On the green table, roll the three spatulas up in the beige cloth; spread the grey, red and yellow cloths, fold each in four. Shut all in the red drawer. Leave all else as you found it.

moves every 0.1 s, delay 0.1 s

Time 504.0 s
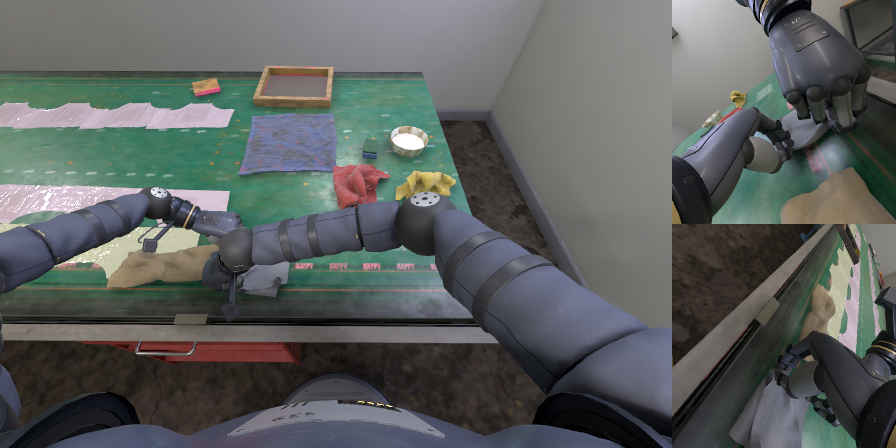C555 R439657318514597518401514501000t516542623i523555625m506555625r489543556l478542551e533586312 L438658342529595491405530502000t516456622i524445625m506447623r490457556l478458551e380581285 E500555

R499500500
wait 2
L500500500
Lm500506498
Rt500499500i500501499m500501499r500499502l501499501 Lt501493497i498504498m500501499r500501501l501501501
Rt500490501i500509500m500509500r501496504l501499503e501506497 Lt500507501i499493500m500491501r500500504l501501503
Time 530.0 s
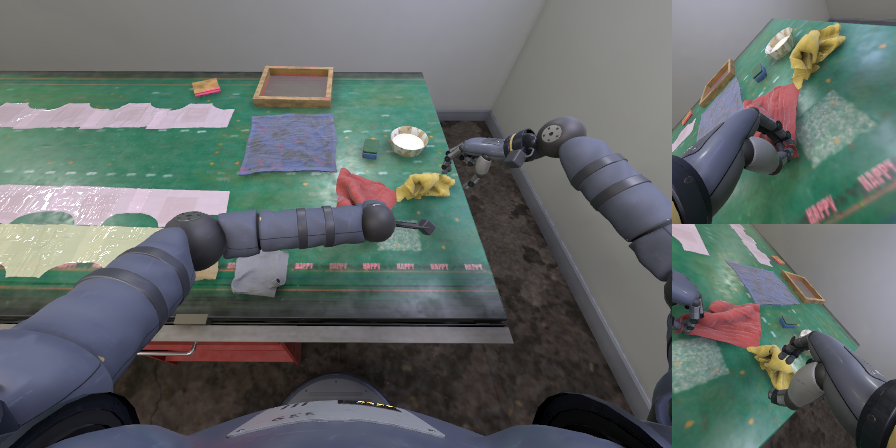C555 R576627378484599501440489579048t515515625i524578625m506578625r490540566l479539560e618584282 L524653353500600504486504401000t517459623i525445626m507447625r490457556l478458551e443595311 E500555

R487502498500498499500 L486500484499510500500
R487503498500498499500 L485499485499510500500
R486503497500498499500 L485499485500510500500
R486504497500498498500 L484499485500510500500
R485504498500497499500 L484500485500509500500
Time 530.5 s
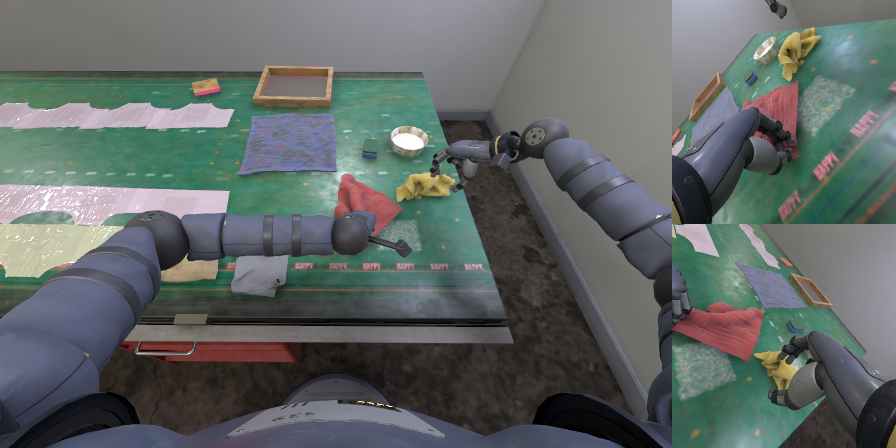C555 R569629377486599501436490576048t515515625i524578625m506578625r490540566l479539560e617585284 L516653344501600504467504406000t517459623i525445626m507447625r490457556l478458551e429594310 E500555

R484504498500497499500 L484500486500509500500
R483505498500498499500 L483500486499509500500
R483506498500498499500 L483500487499509500500e476492496
R482506498500498499500 L483500487500509500500e477492495
R481506498500498499500 L482500487500509500500e476492493
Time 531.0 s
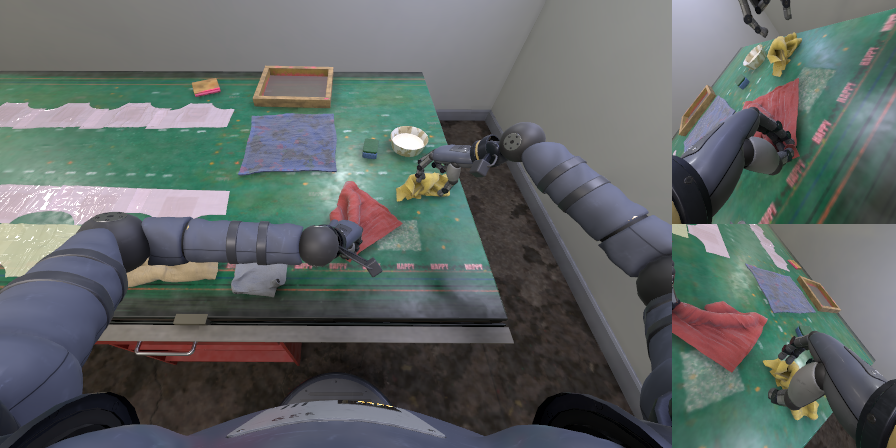C555 R560632376488599500432492573048t515515625i524578625m506578625r490540566l479539560e614587286 L507653337501600503451503413000t517459623i525445626m507447625r490457556l478458551e415591308 E500555

R481506498 L481500487500508500500e476492493
R480507498500499499500 L481500488500508500500
R483506498500498499500 L485500491500507500500
R488504499 L489500493499505500500
R494502500 L494500496
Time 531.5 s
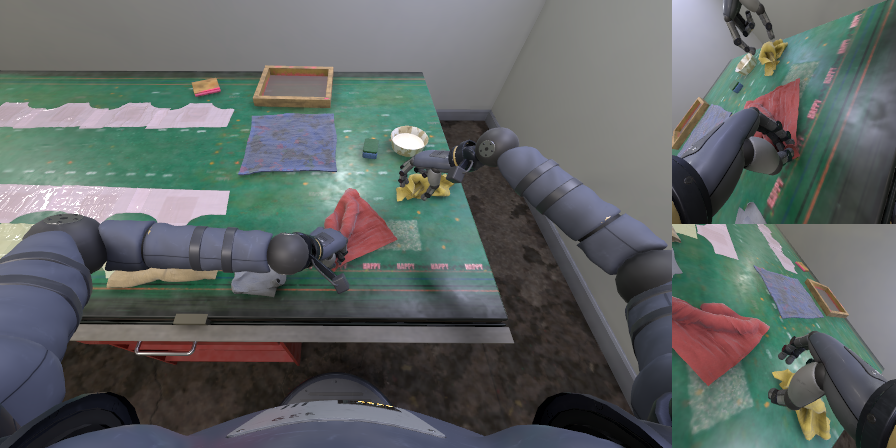C555 R550635375489599500430493571048t515515625i524578625m506578625r490540566l479539560e610589289 L498653330502600503439504421000t517459623i525445626m507447625r490457556l478458551e403587304 E500555

hold
hold
hold
R500500499
hold
R499500498500497499500
